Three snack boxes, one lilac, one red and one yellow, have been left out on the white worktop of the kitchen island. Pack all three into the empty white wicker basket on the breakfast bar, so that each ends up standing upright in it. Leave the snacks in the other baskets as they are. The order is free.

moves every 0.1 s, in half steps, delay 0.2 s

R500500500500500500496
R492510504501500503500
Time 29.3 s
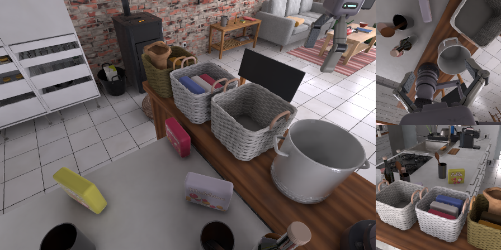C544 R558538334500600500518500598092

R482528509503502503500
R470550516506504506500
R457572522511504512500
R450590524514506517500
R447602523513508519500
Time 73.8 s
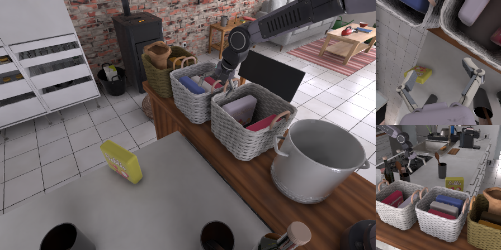C544 R514588381468590530593536490085

R384542476535454515500
R386544470537456516500
R388546463539458515500
R397546461542462513500
R428536469532472510500
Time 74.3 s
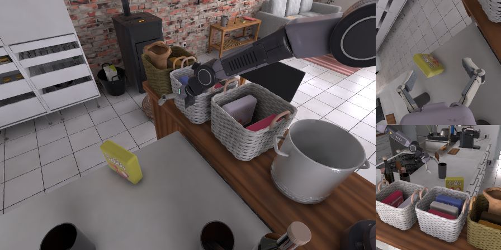C544 R481599373442572537580542543085

R459524479519484506500
R473516485513490504500
R475516486514492502500
R474516483514492502500
R476516484512494502500
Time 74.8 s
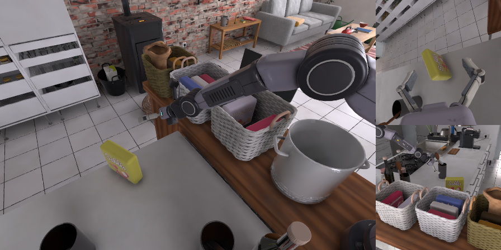C544 R469605367431560540568536564085

R475514486512492502500
R467522479520490504500
R446542460536482507500
R433564447546478506500
R440574445546482506500
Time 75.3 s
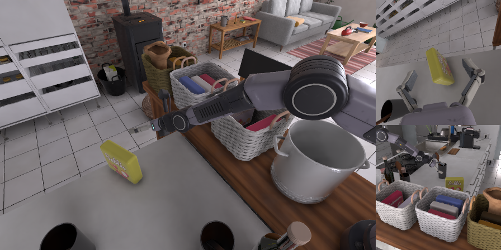C544 R459612360425549543560524577085

R454570454541488504500
R472556470527492502500
R488538486512496502500
R495518496506498502500
hold
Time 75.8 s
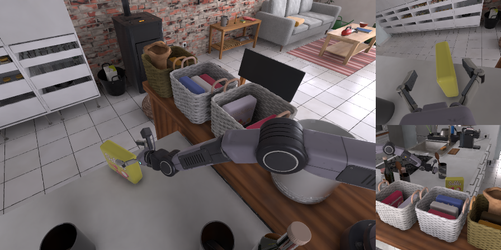C544 R448628350418533548551500586085

R500500500
hold
R500504500
R499516502
R497530503
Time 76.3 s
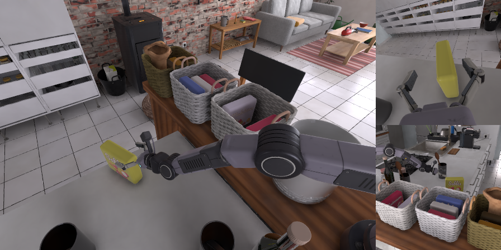C544 R448629350418532548550500587085

R496536505498500499500
R496538505
R497534503
R499528504
R499522504
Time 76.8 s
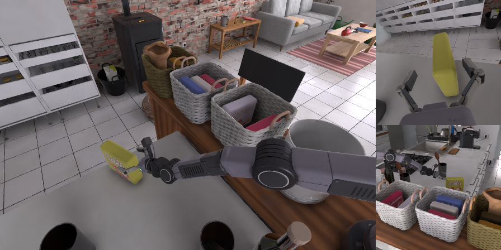C544 R447639351418533547550500587085

R497516501
R498512499
R500508500
hold
R500502500
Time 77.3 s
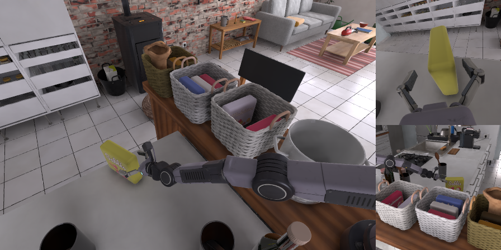C544 R447643352418532547550500587085

R500500500499500502460
R500500500499500502460
R499500502500500500460
R500500500500500500460
R500500500500500500462
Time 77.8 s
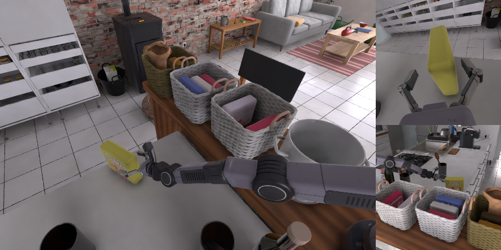C544 R447643352418532547550501587076

hold
hold
hold
hold
hold
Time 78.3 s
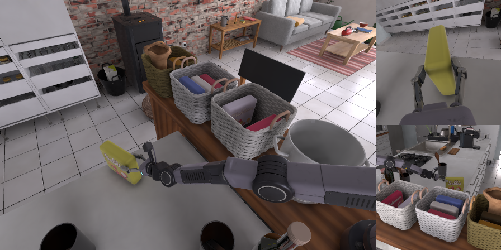C544 R447643352418532547550501587050

hold
R500500500499498496500
R503500499497498491500
R509500499494496486500
R515500498491492481500
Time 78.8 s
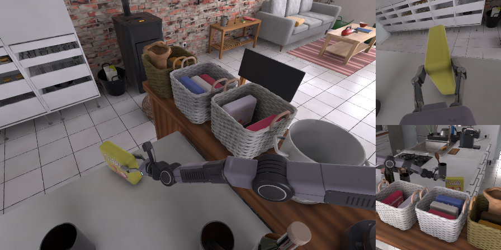C544 R447643352419535546549500587049

R520500498491490476500
R522500496489490474500
R526500496489490474500
R528502496489490476500
R529502494489490476500
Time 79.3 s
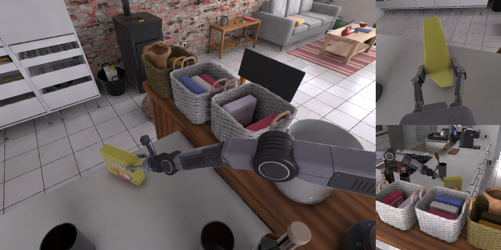C544 R452642351425555536541498591049

R531502495491490474500
R533502496491490474500
R537504497490490472500
R537504497490490472500
R537504495490490472500
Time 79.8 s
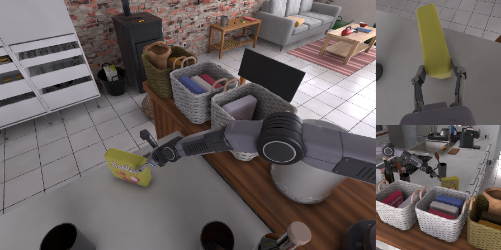C544 R459642350436574523532498595048

R537504495490490472500
R537504495489490474500
R533504496491492476500
R524504497493494481510
R515504498495496488500
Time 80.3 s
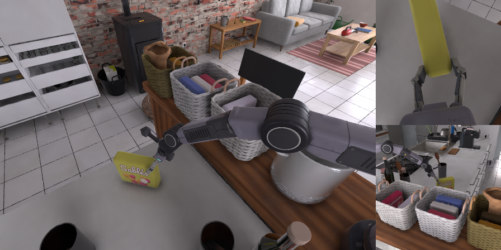C544 R469642349454588511523500597049

R507504498
hold
hold
R487504502
R471514506500500500479
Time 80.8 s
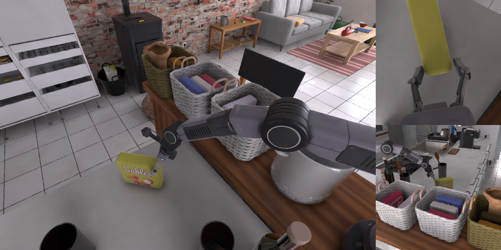C544 R471642348458591508521501598059

R475512505
hold
hold
R499500502
hold
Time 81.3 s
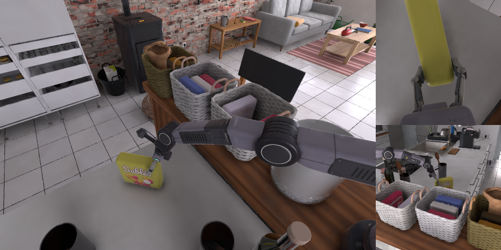C544 R467644349459591508521501598049

hold
R502494501
R506484502
R511464504
R517446505
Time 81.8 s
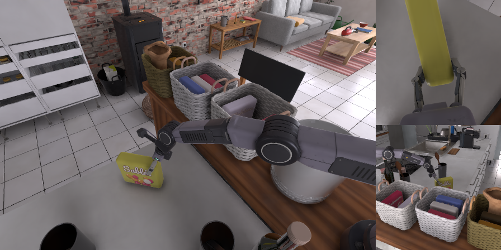C544 R467643349459591508521501598048

R523432507
R527422508
R525430508
R517450505
R510472503
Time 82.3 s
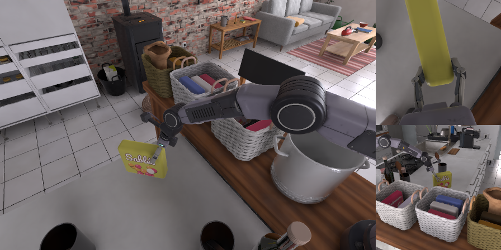C544 R473625351459591508521501598048

hold
hold
R505484512500498500500
R513466525500496500500
R525446541502494501500
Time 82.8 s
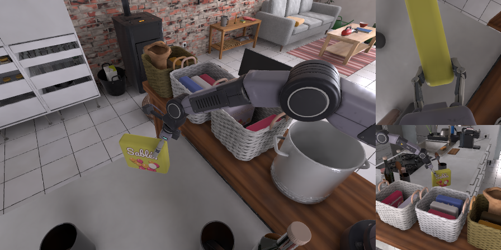C544 R475621353459591508521501598048

R536432553502492501500
R543418557500490500500
R550414560500488500500
R557412558500486500500
R562414555500484500500
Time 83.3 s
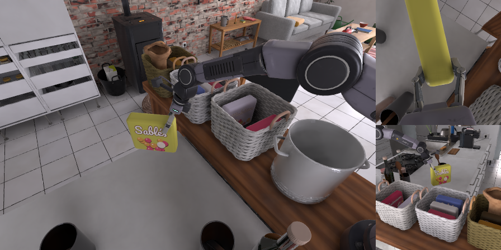C544 R485601367459591505512500599048

R567416553500484500500
R573418548500484500500
R580422544502482501500
R585428542501482503500
R592436540500482500500
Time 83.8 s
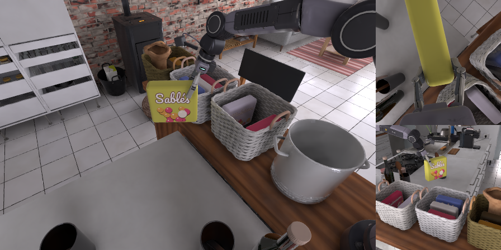C544 R505578381458591499496499600048

R597444537500480500500
R602452534500478500500
R607462532500476500500
R612474529501476498500
R616486526501476498500
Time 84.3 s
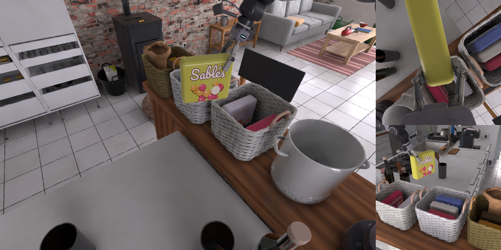C544 R533564391459591490475499597048

R614502523500474500500
R609522520497474501500
R594554515497478501500
R574580513499482502500
R544588507500490500500
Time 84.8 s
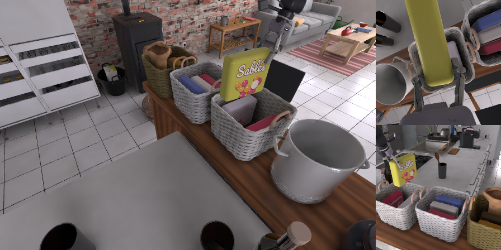C544 R563568397463591481453500588048

R518588502500496500500
R506586500
R502586501
R500584500
R498582499
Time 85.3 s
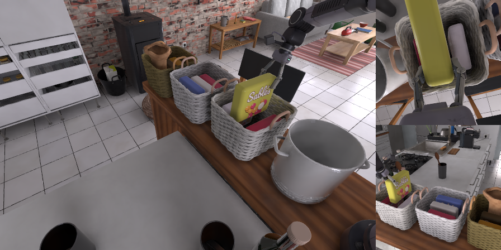C544 R569593398464591479449500586048

R498582499
R500578500
R500566500
R500550500
R500536500
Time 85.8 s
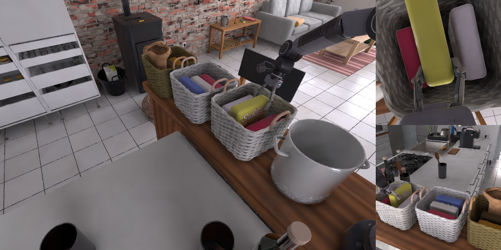C544 R569615398464591479449500586048

R500526500
hold
R502502501
hold
hold
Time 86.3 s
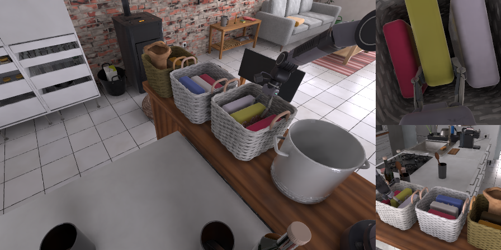C544 R569621398464591479449500586048

R500502500
R498506499500500500510
R498506499500500500508
hold
hold
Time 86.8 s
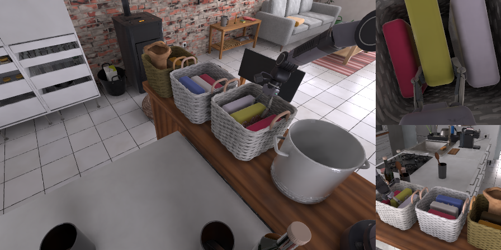C544 R569622398464591479449500586053

R500498500
R502482501
R502462501
R500440500
R498422499
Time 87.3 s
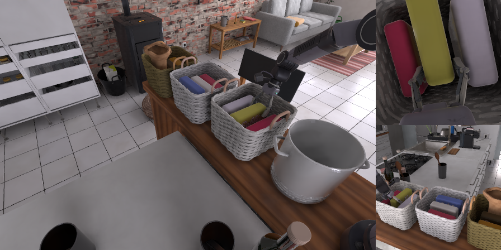C544 R569618398464591479449499586056

R500410500
R500406500
R499404502
R499404502
R500412500
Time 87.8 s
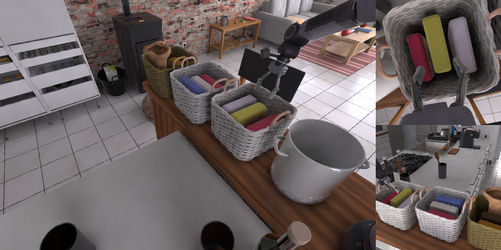C544 R569593398464591479449499586056

R500420500500500500536
R500436500
R500456500
R499478502
hold
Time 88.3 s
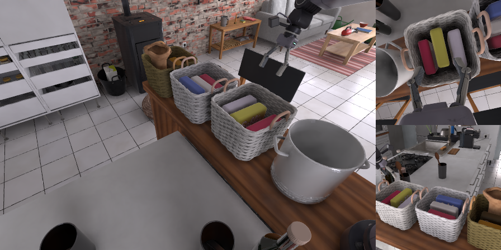C544 R569573398464591479449499586067

hold
hold
hold
hold
hold
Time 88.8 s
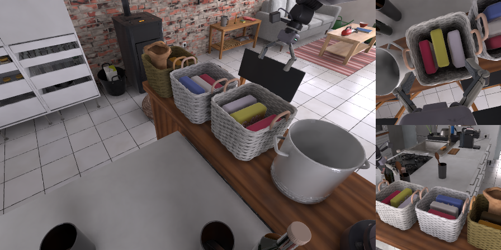C544 R569573399464591479449500586092

hold
hold
hold
hold
hold
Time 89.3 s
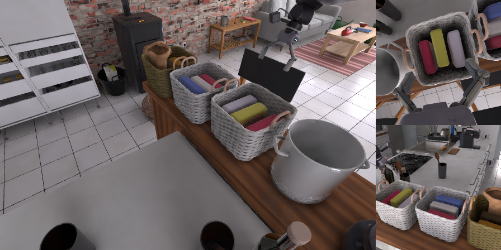C544 R569573399464591479449500586092

hold
hold
hold
hold
hold
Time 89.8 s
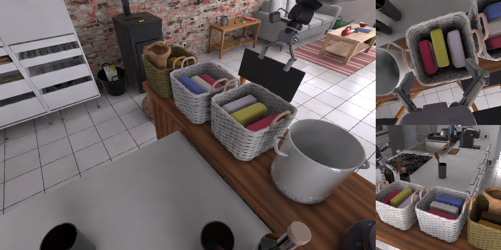C544 R569573399464591479449500586092

hold
hold
hold
hold
hold
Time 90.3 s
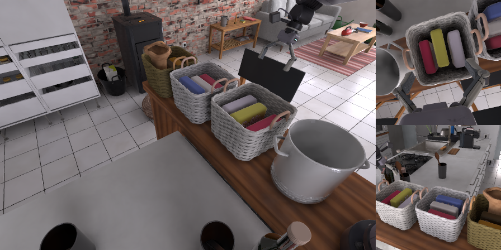C544 R569573399464591479449500586092

done
